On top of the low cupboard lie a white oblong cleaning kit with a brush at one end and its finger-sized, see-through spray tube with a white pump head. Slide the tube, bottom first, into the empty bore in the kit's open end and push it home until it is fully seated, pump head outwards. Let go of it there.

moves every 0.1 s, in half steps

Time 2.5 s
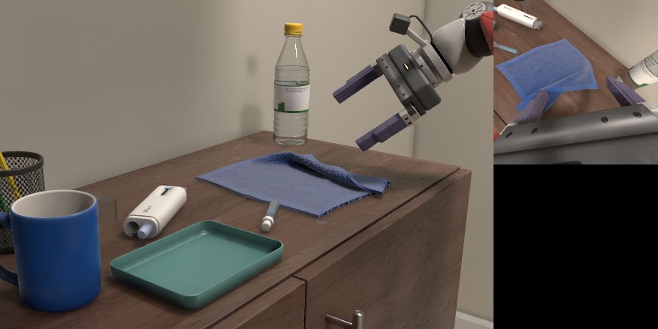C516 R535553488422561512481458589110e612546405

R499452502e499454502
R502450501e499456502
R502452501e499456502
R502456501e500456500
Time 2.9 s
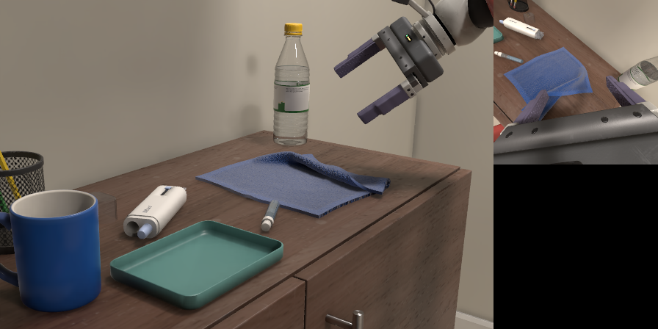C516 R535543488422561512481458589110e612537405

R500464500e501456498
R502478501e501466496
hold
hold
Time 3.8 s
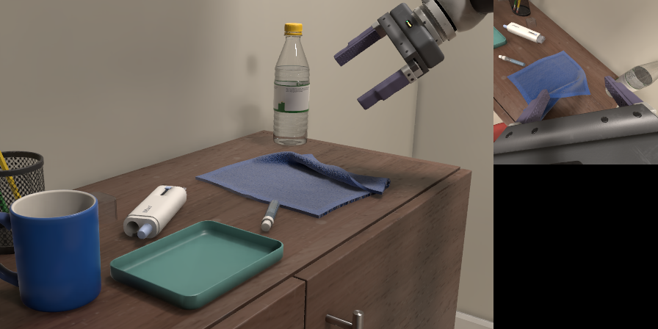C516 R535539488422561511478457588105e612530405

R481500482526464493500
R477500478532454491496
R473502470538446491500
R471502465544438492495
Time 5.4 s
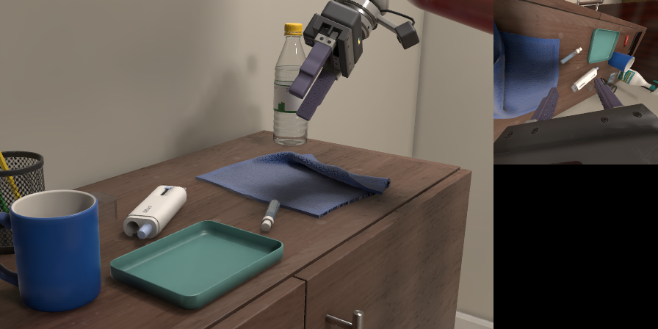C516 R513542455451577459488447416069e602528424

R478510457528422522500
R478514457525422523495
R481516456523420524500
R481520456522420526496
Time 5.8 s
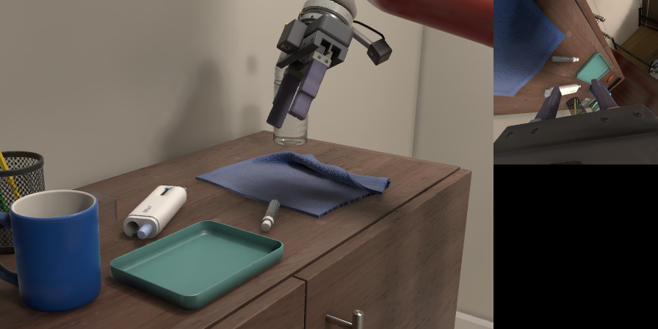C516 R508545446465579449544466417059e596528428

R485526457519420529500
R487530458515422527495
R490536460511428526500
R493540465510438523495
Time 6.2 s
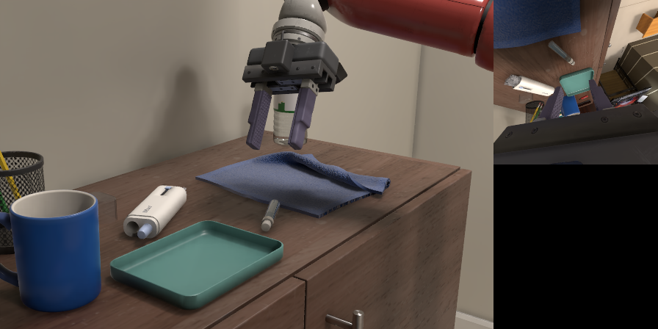C516 R505552437480580443587487452050e590529430

R497544471507450520500
R498544478505462515496
R501538486503474510500
R503528493500486504500
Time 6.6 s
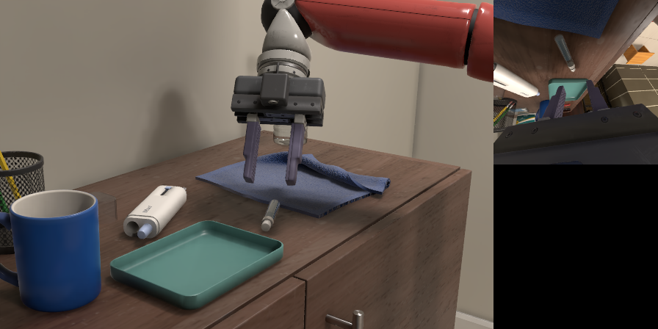C516 R504561432489580442598499479041e589529430

R503518497
R503508499
R502500501
hold
hold
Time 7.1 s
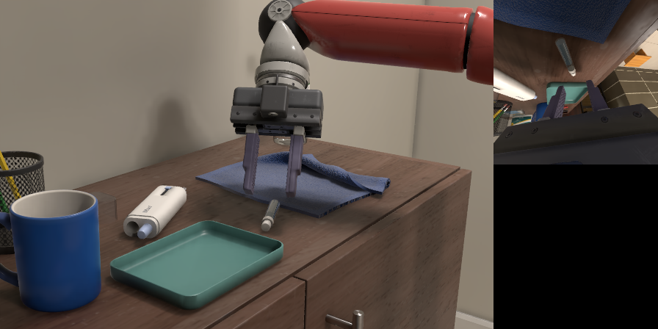C516 R504564431489580441598499481041e589529430

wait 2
R504496501
hold
R504498500
hold
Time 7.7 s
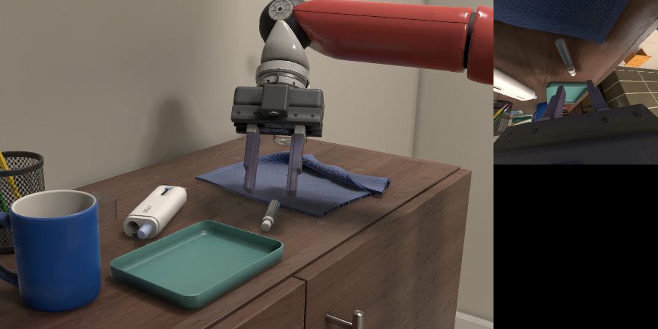C516 R504564431489580441598499481041e589529430

hold
R501520498499498502492
R499542497499498502488
R499548497500498500500
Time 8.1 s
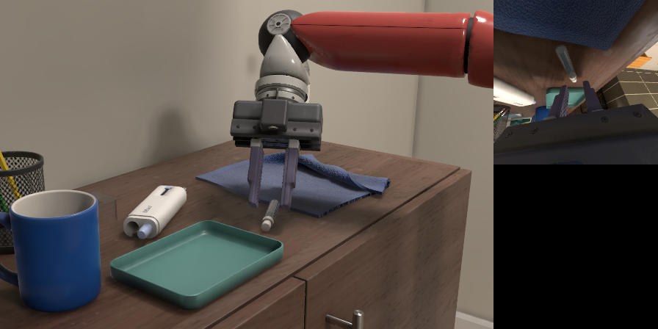C516 R504569431489580441598500482029e589529430

R501538498
R503520499
R502506501
hold
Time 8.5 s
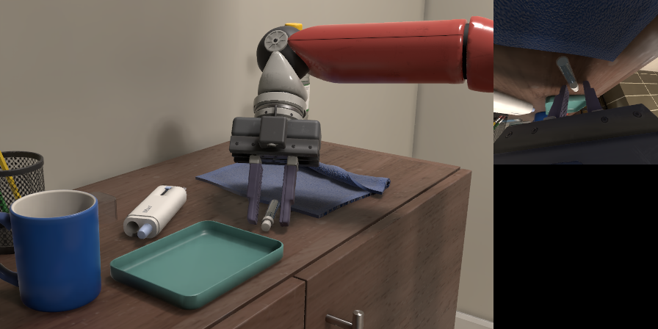C516 R503574431490580441598500482029e589529430

R502498501500500500472
hold
hold
hold
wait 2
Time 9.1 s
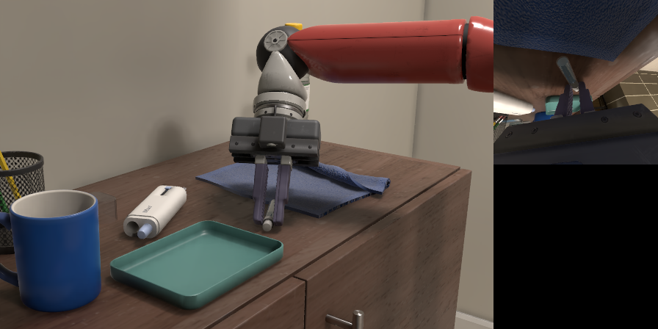C516 R503573431490580441598499482013e589529430

R497476497
R487454490499500502500
R464440477498500506500
R442440462494502509500
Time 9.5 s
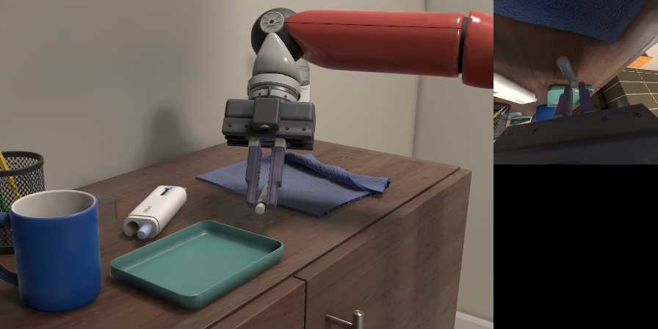C516 R500566428489580441598501482013e587530431

R425450451492504510500
R418462448491504512500
R413476444491504512500
R411486443489504511500
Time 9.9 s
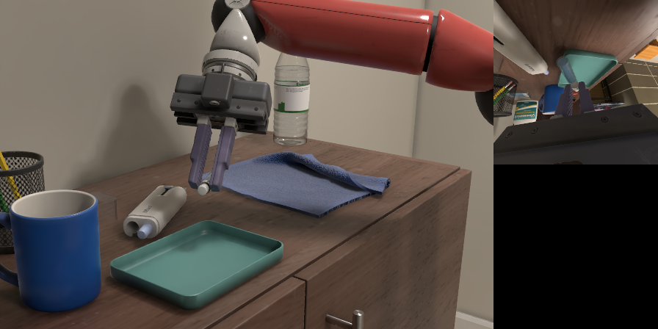C516 R482558418482576437598507480013e576532434

R409500442488504513500
R413514448490504513500
R428532454494502510500
R445544465495502507500
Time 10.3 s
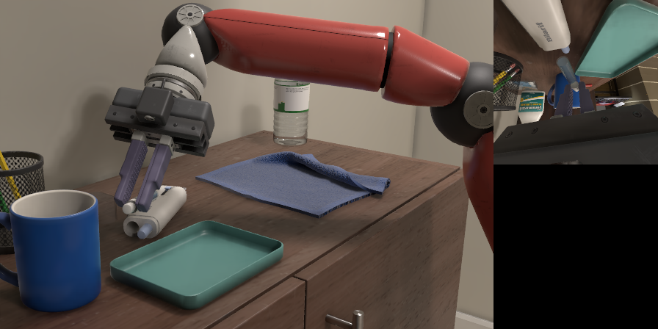C516 R464561407476570433597512478013e564537435

R469544481
R490536494
R500522500
hold
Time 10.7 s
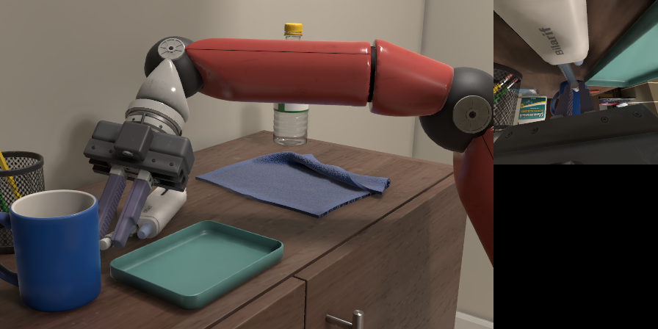C516 R460569404474569432596513477013e562538435

R504502501
hold
hold
hold
R502500505
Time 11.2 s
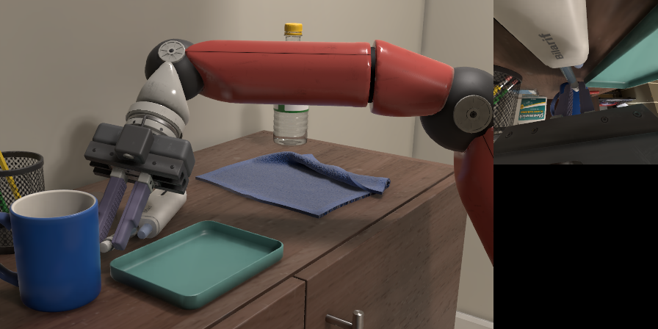C516 R460569404474569432596514477013e562538435

R501502507
R503502510
R503500508
R503498508
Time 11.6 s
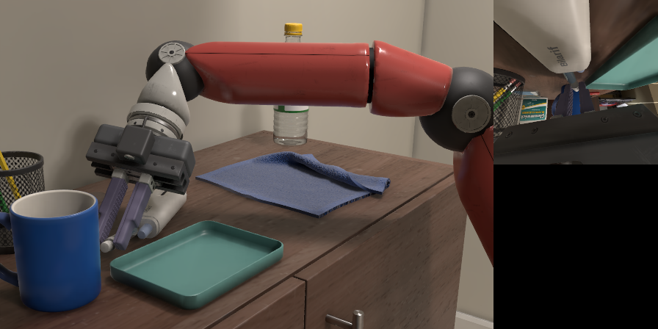C516 R460570406474569432596513477013e562538436

R504496506
R502498505504500500500
R503500503509500499500
R503504503512500498500
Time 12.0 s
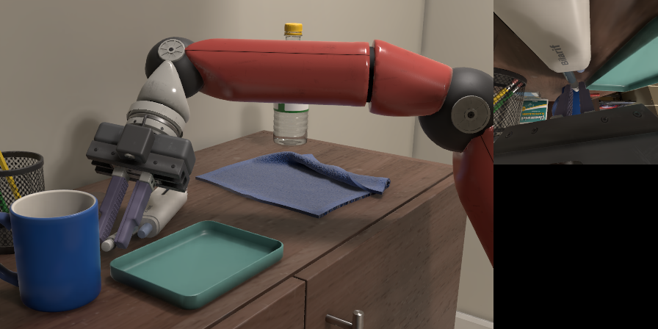C516 R460570407475572435596514477013e562538435

R503506508514500497500
R504508512516500498500
R505508515514500497500
R508504518510500497500
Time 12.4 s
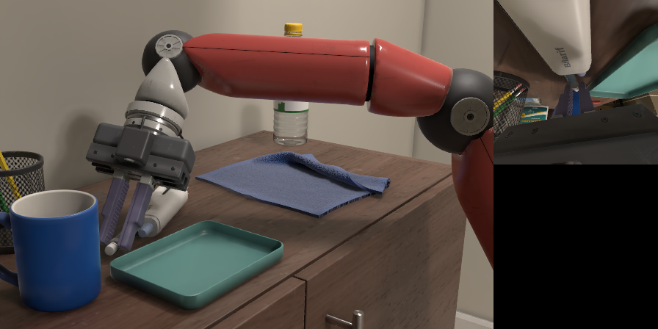C516 R461572409476578443597514479013e561538434

R508502523
R508500523502500501500
R507498520
R506498513
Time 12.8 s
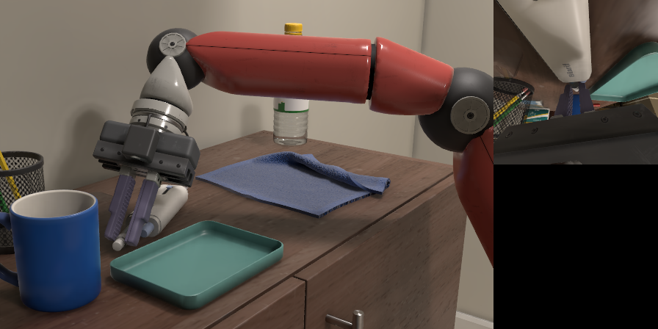C516 R462572414476579444597514479013e561538435

R503498508
hold
hold
R502498501
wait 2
R502498501500500500510
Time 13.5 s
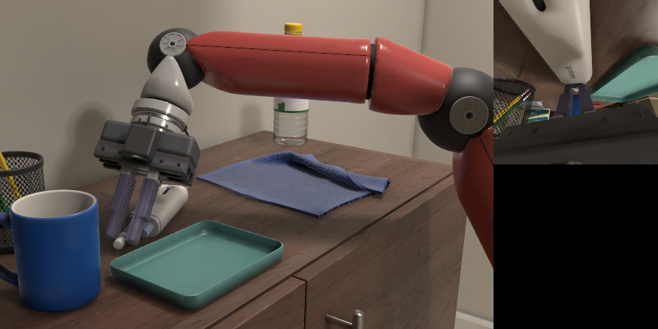C516 R462572414476579444597514479013e561538435

R502498501500500500509
hold
hold
R504490500
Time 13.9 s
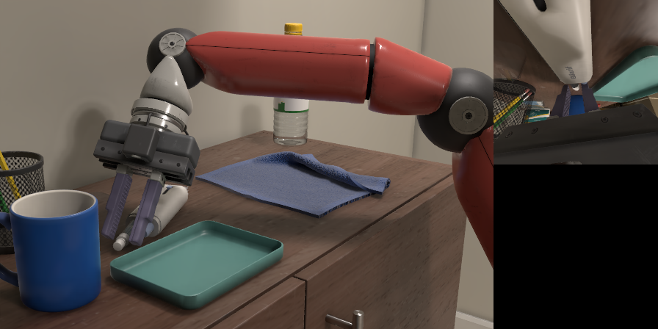C516 R462572414477579444597514479022e561538435

R506474496
R506464496500508500500
R503462499499520502500
R499468504500536504500
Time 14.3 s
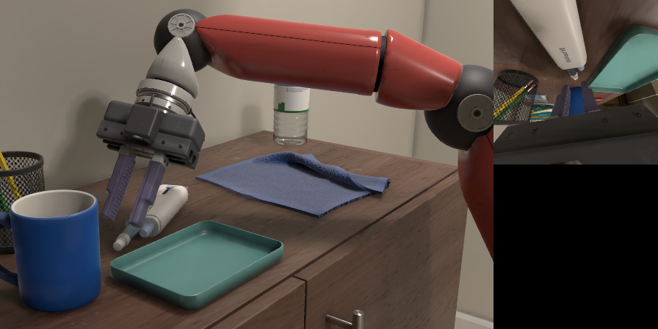C516 R462566414471579446594514470022e563537434

R498478506500550504500
R498486506500558504513
R497492507500564504500
R498494510500566504524
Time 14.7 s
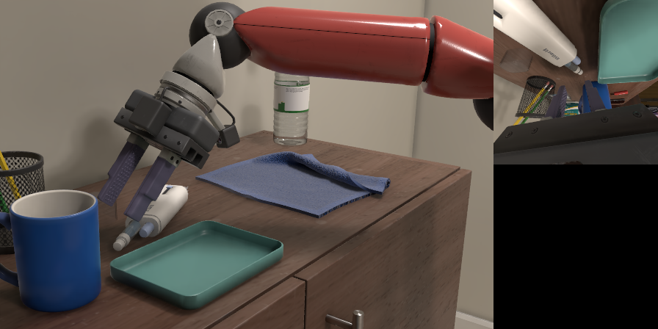C516 R461563415449578464573517433042e575532429

R500494511500566504500
R501494513500566504513
R502494512502566505500
R502496512502566505513
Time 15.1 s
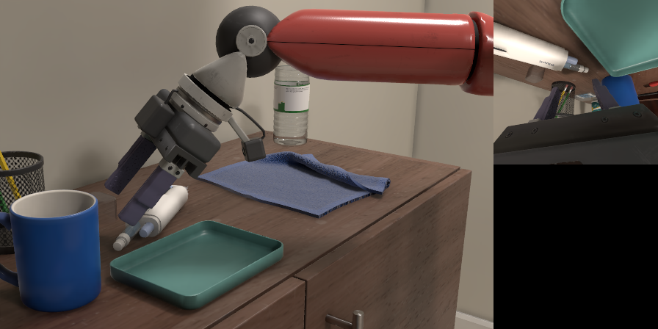C516 R461563418436576493534520408068e584530424

R504500512500566504500
R506506513500564504511
R506510511500560504500
R505512509500552504500
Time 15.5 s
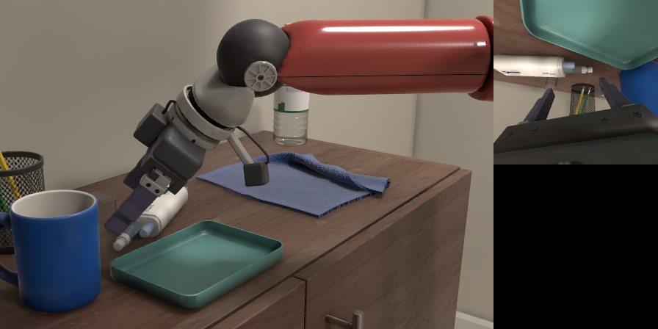C516 R461564420437574522490520403085e585530422

R505512509500540504500
R506510507499524502500
R505508504
hold
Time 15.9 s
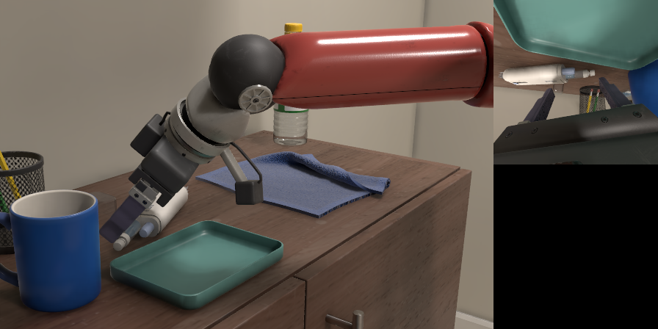C516 R462567421440574531476520405085e583530420

hold
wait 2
R503506499
R504512501
R504510506
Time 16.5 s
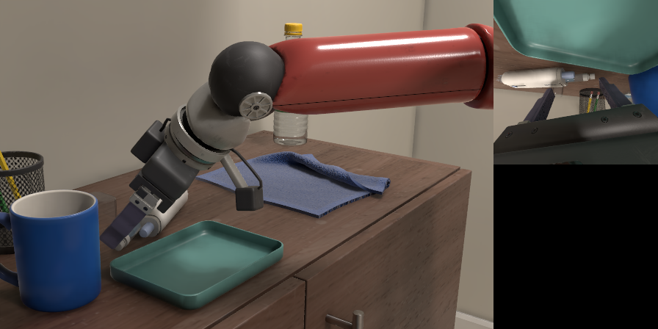C516 R462569421440574531476520405085e583530420

R506502513
R506500517
R505500519
R505498519
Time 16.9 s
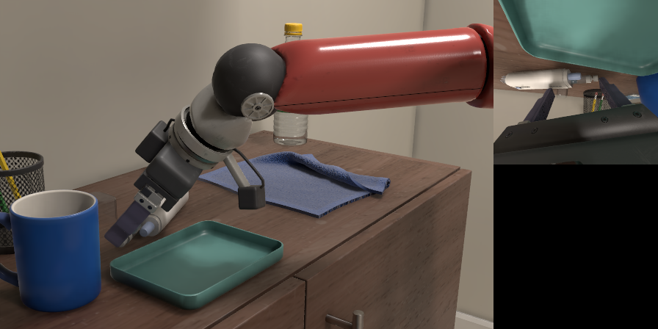C516 R462569424440574531476520405085e584530421

R507496520
R507496520
R506498517
R504500512
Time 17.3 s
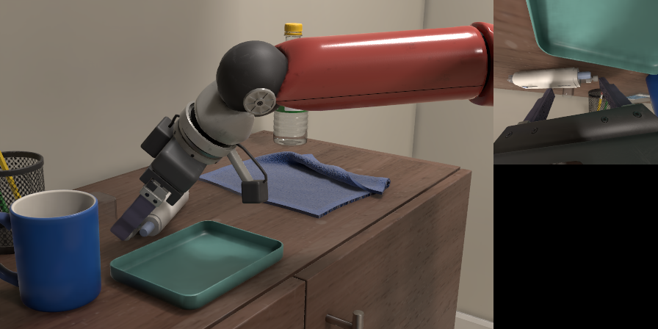C516 R463569428440574531476520405085e585530422

hold
R503498503
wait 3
R502498501
R503498503
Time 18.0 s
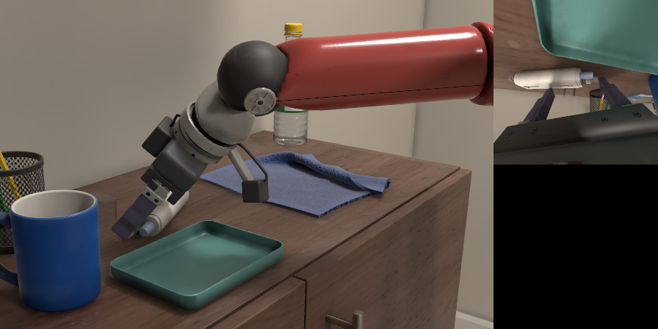C516 R463569429440574531476520405085e585530422

R502500505
R504500506
R504498506
R504498506
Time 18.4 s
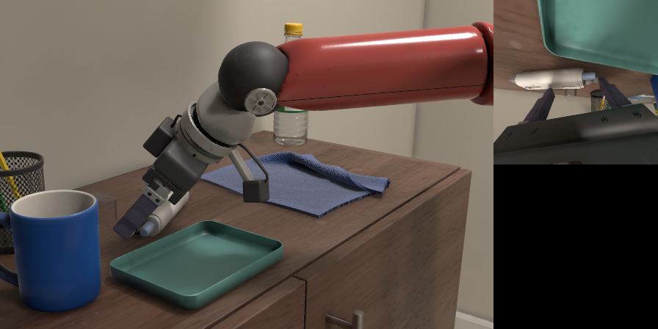C516 R464569430440574531476520405085e586529422

hold
R503500503
R503502503
R503506503
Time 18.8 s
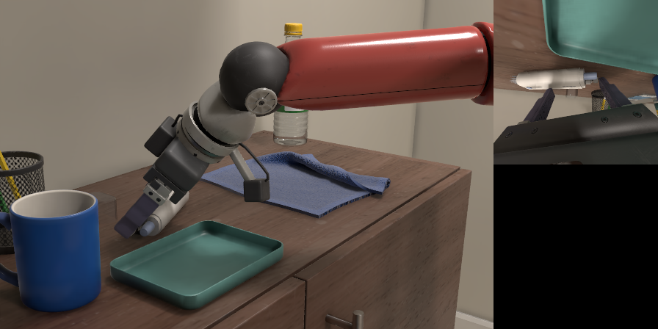C516 R464569430440574531476520405085e586529422

hold
hold
hold
R502506501498500499497
hold
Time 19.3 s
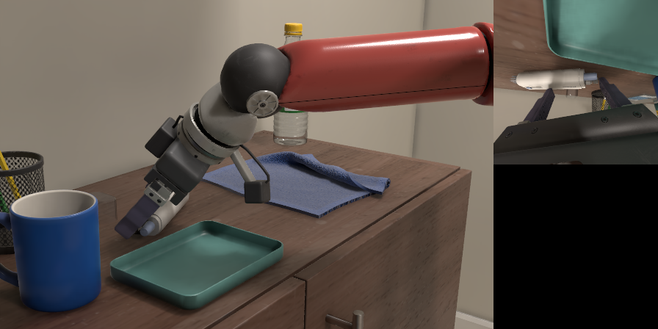C516 R464569430439573531476521405085e586529422

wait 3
R502506501
hold
hold
R500500500
R501492498498500499508
R503476497
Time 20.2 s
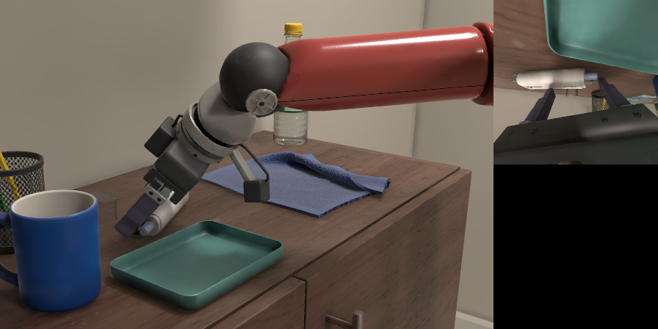C516 R464569430440573531476521405083e586529422

R510458497498500499511
R521442496
R535434493
R549438490
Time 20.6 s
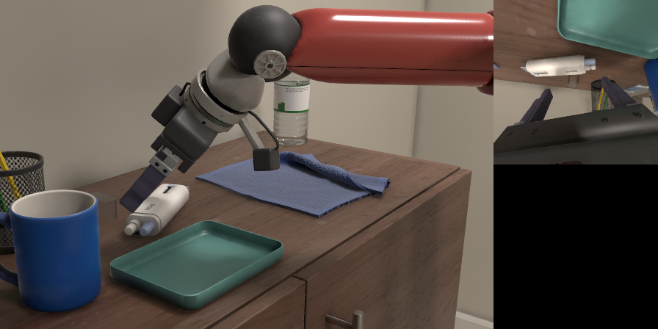C516 R467559429440574530476520405094e589529422

R558448491500500500504
R552464495
R538478498
R522490500
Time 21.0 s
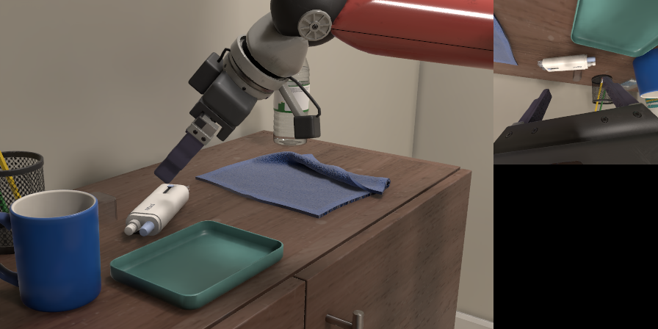C516 R477551428440574530476520405098e597528422

R511496500
hold
hold
R502498501
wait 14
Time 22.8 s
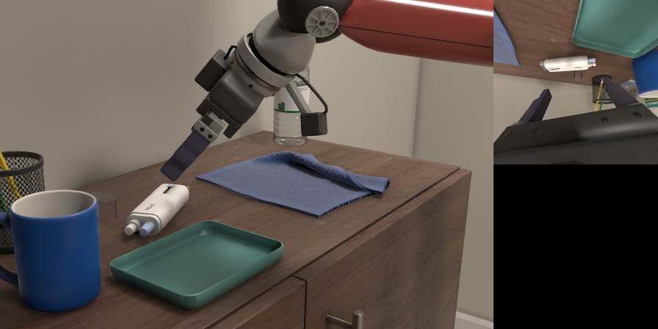C516 R478550428440574530476520405098e598528422

done
